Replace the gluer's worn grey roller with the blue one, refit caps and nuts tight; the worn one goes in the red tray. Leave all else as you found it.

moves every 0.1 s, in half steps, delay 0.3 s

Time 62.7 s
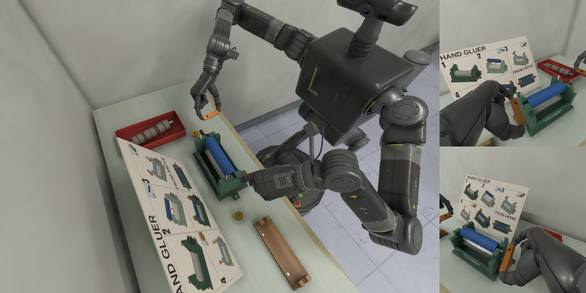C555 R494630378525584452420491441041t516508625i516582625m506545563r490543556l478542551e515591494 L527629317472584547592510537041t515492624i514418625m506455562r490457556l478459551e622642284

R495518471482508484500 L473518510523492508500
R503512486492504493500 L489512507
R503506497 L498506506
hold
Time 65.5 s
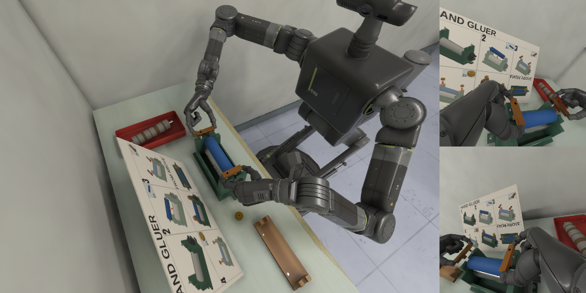C555 R490635364539553425412498452041t516508625i516582625m506545563r490543556l478542551e510600488 L514635321459552575587498549041t514492624i514418625m506455562r490457556l478459551e620655293

R502506501 L502506501
R502506501 L502508501
R502508501 L502508501
R502508501 L502508501
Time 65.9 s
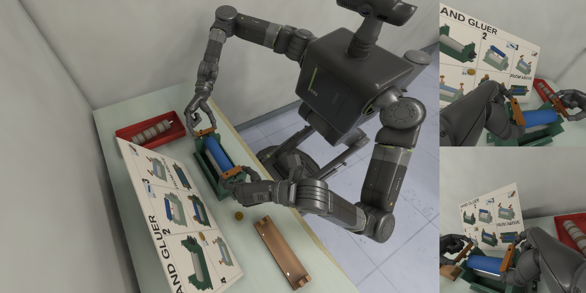C555 R490636364540553425412498452041t516508625i516582625m506545563r490543556l478542551e510601488 L514636321459551575587498549041t515492624i514418625m506455562r490457556l478459551e620657294

R502508501 L502508501
R502508501 L502508501
R504508501 L502508501
R504508501 L504508501
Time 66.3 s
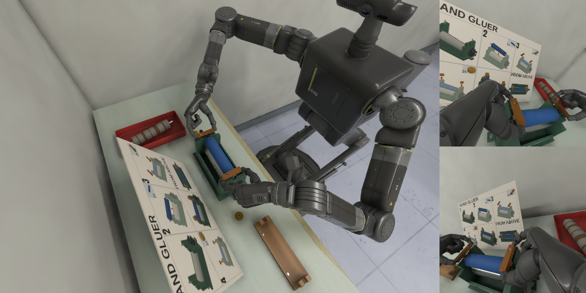C555 R490638364540553425412498452041t516508625i516582625m506545563r490543556l478542551e510602488 L514638321459551575587498549041t515492624i514418625m506455562r490457556l478459551e621657294

R502506501 L504504501
L504502501
hold
hold
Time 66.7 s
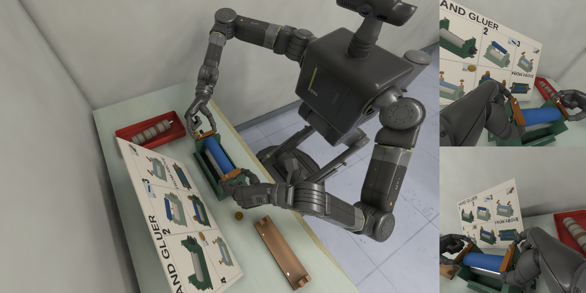C555 R490640364540553425412498452041t516508625i516582625m506545563r490543556l478542551e510603487 L514640321458551575587498550041t515492624i515418625m506455562r490457556l478459551e622658294

Rt500515499i500485498 Lt500485499i501516498
R503500499t499500500i500500501 L501500503t500499500i499500500
R502498501t500499500i500501500 L501498503t500501500i500499500
Rt500499500i500501500 L502496501t501501500i500499500
R504494501t500498500i501501500 Lt501502500i500499500
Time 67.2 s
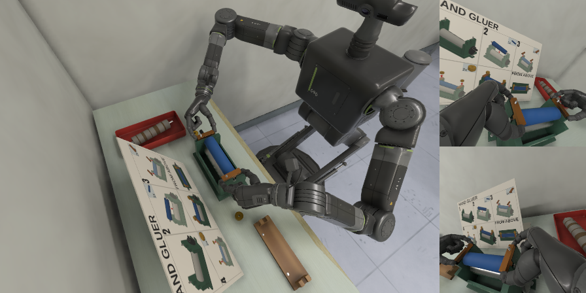C555 R490640364540553425412498452041t516507625i516582625m506545563r490543556l478542551e510603487 L514640321458551575587498550041t515492624i515417625m506455562r490457556l478459551e622659295

R504492501t499498500i500502500 L502492501t501502500i500498500
R501490504t499494500i500508500m500499504r500499504l501498502 L503488497t500506500i500493500m500501504r500502504l500500502
R497486509t499497500i499507500m500499506l501498503 L508484490t500504500i500494500m500501506l500501503
R488478523505500504500i499504500m500500506r500498507l501498506e508468509 L515476475494502498500m500500506r500502507l501502506
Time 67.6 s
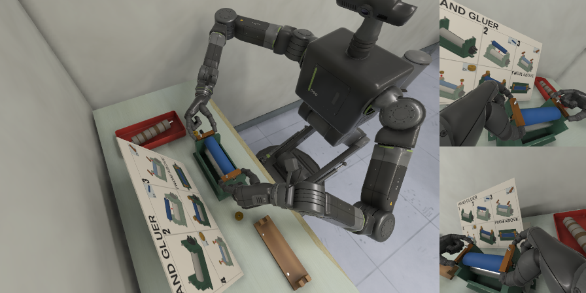C555 R490641364540553425412499452045t516505625i516585626m506545563r490543556l478542551e510603487 L514640321459551575587498549045t514494624i515414625m506455562r490457556l478459551e622658294

R478468535510498508500t500501500m500500506 L519468462487504496500m500500506l500501503
R470462545520494515500m500500505r500501503l500499503 L523462451475508492500t500499500m500500506
R470470547528488522500t500502500i500499500m500499505r500499503l500500503 L521470448466510489500t500497500i500503500r500500504l500501504
R475486544534486526500t500507500i500493500r500499503 L516488453460512487500t500491500i500509500l501501504
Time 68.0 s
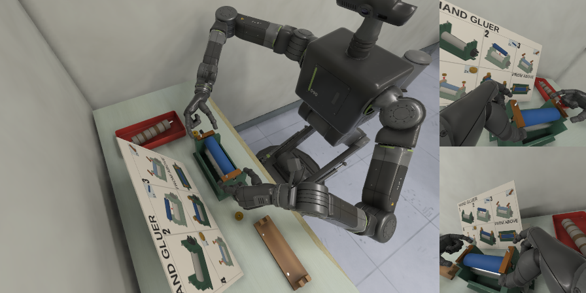C555 R489638366540554426412498452052t515501625i515592626m506544568r490541560l479540554e511601489 L515638319459552575587498549052t515499624i515408625m506456568r490459560l478460554e622657293

R479508537534486526500t500511500i500490500 L509508461458514486500t500488500i500512500m500500501
R485524533534488526500t500511500i500490500 L504526468458514486500t500488500i500511500
R488530530535488527500t499500500i500500499 L501532471458514486500t501493500i501507500m500500499r500500499
R491534527535488527500t500506499i500493499m500500499r500500499l500500499e496478486 L500538475458512486500t500501500i500501500m500501500r500501500
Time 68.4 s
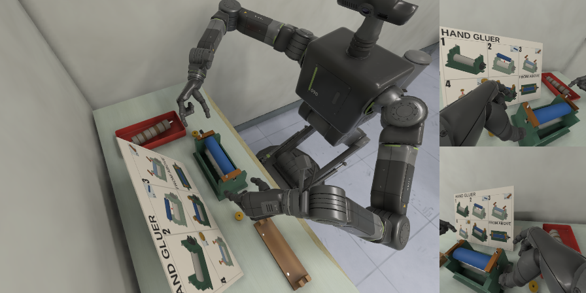C555 R483634376536570439416496446048t515504625i515590626m506543574r490540565l479539559e513596492 L519633309468569564590501544046t515495624i515412625m506456574r490460566l478461559e621646287

R492536523535488527500t500499500i500498500m500501500r500501500l501500500 L501538479458512486500t500502500i500501500m500500501
R497542514535488527500t500503500i500495500r500501500l500500501 L500542487456512486500t501490499i501512499m500500499r500500499l500500499
R501546504535488527500t500504500i500495500r500500501l500500501 L501546498456512486500t500498500i500501500m500499500r500499500l500499500
R503548497535488527500t501516498i501484498m500500497r500500498l500500498 L498548506458512486500t500494499i500504499l500500499
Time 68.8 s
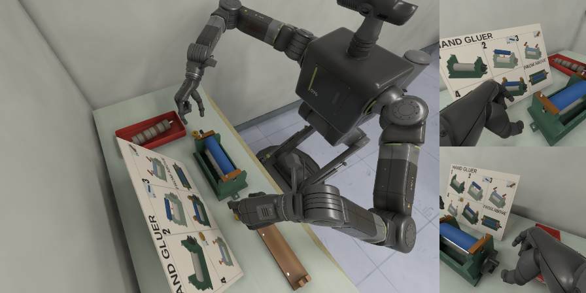C555 R479640382526588460422495438036t515511625i515582625m506543574r490540566l479539559e513593491 L520640302481588544594503534031t515485624i515422625m506456574r490460566l479461560e619641284

R506548496534488526500t500502500i500501500m500499500r500499500l501500500 L499548508460512487500t499503500i499494500m500500501l500500501
R506540496528490522500m500500501 L500540506466512489500
R505532497520492515500i499508501r500500501l500500501 L501530504475508492500
R503516499512496508500 L501514503487504496500
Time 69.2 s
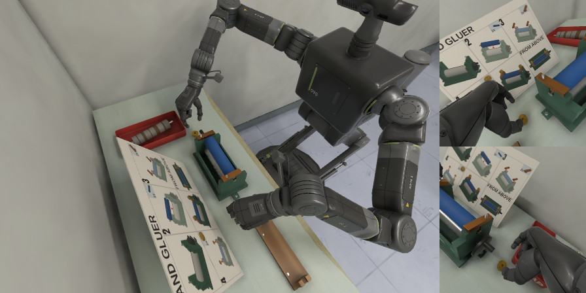C555 R478650385511598484428497431024t515519624i515572625m506544574r490540566l479539559e511590485 L520650300493598518597502525025t515482624i515427625m506456574r490459566l479461559e616639284

L501504503
hold
L502498501500500500500
hold
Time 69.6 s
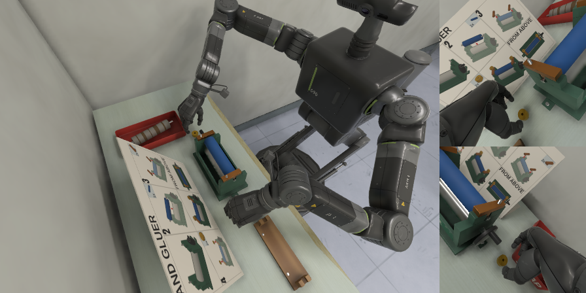C555 R478657385501600500432500426029t515517625i515577625m506544575r490540566l479539560e508589479 L520657299500600501598500519028t515483624i515423625m506456574r490459566l479461560e614639285

R502504501 L502506501
R504516501 L504516501
R503528503 L504530501
R504534501e495510490 L504536499
R502532501t500506500i500495500 L503532499t500495500i500504500
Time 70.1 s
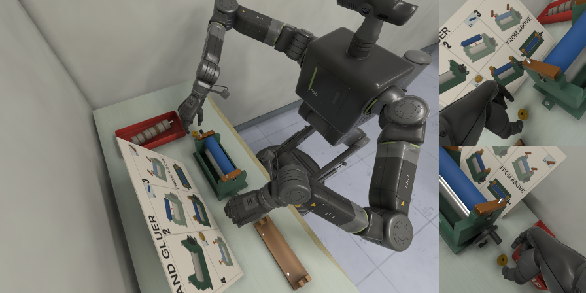C555 R478657385500600500432500426029t515516625i515577625m506544575r490540566l479539560e508589478 L520657299500600500598500519029t515483624i515423625m506456574r490459566l479461560e614639285

R502524501 L503524499
R502514501t500506500i500494500 L502514501i500504500
R502506501t500505500i500494500 Lt500496500i500504500
Rt500504500i500494500 L502502501i500504500
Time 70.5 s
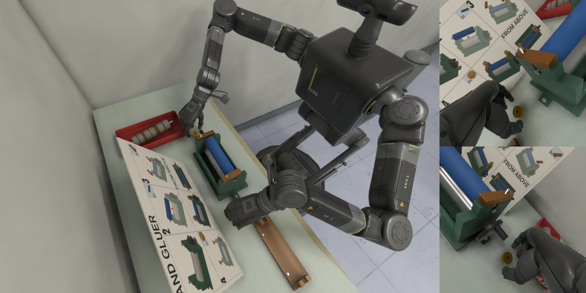C555 R478664385501600500432501426028t515518625i515576626m506544575r490540566l479539560e508591477 L520664299500600500598500519027t515482624i515424625m506456574r490459566l479461560e616642286

R502500501t500504500i500494500 Lt500497500i500504500
R500500500t500505500i500494500 L502500501t500497500i500504500
R500500500t500505500i500494500 L502500501t500497500i500504500
R502500501t500500499i500496500 Lt500497500i500504500
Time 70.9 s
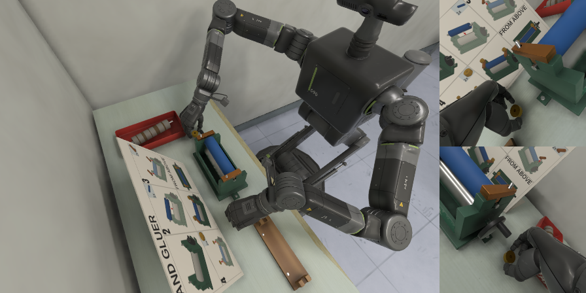C555 R478666385501600500432500426017t515525625i515569626m506544575r490540566l479539560e507592477 L520666299500600500598500519019t515477624i515429625m506456574r490459566l479461560e617643286

R502502501t500507498i501493498m500500499r500500499l500500499 L502500501t500496500i500504500
Rt501514496i502487495m500500497r500500497l500500497 Li500504500
Rt502519495i503483494l501500497 L502500501t500501500i499500500
Rm500500497r500500497 Lt501494499i501506499m500500499r500500499l500500499
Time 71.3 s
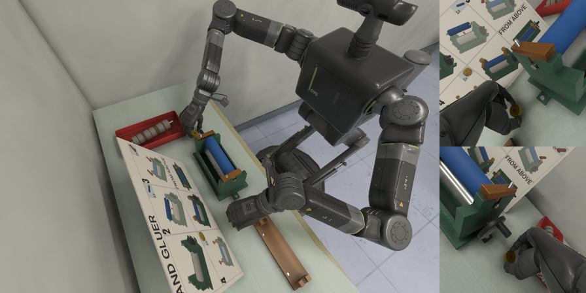C555 R478666385500600500432500426013t515527625i515565626m506544575r490540566l479539560e507592477 L520666299500600500598500519014t515474624i515433625m506456574r490459566l479461560e617643286

Rm500500497r500500497l501501498 Lt501488497i502512497m500500497r500500497l501500497
Rm500500497l501500498 Lt502483495i503516495
R502498501m500500497r500500497l500500498 L500496500t501484495m500500497r500500497l501499497
R502490501m500500497r500500497l500500498 L500488500t501483495i502517494m500500497r500500497l501500497
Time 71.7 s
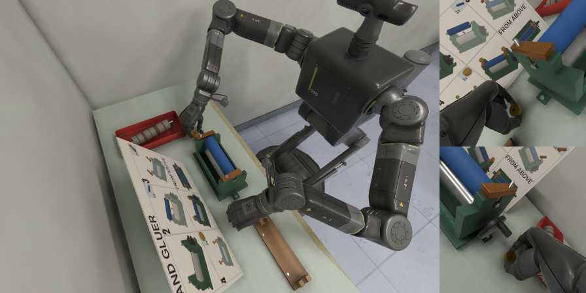C555 R478667385500600500432500426011t515528624i515563625m506544572r490540563l479539557e507592477 L521667299500600500598500519012t515473624i515435625m506456574r490459566l478461560e617644286

R502476501 L501476503m500500497
R502442501499496502500m500500497r500501498l500501498 L501444503500504500500m500500497r500500497l500500498
R502410501499492502500 L501414503500508500500m500500497l500500498
R504388495500490500500m500500497r499501498l500501498 L501390504500510500500i503516495m500500497r499500497l500500498
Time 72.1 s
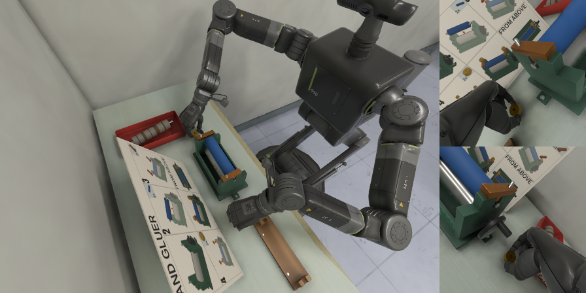C555 R478666385501600500432501427011t515528624i515563625m506544568r491540560l479540554e507592477 L520666299500600500598500519010t515471624i516436625m506456570r490459562l479460556e617643286

R506382487500490500500e514452503 L498386512500512500500
R514386469500488500500e509450484 L489388526500512500500m500500497r500499498l500499498
R521398450500488500500m500501499r500502499l500501499e502456461 L480398542500512500500
R529428425500486500500e495462433 L468426565500512500500
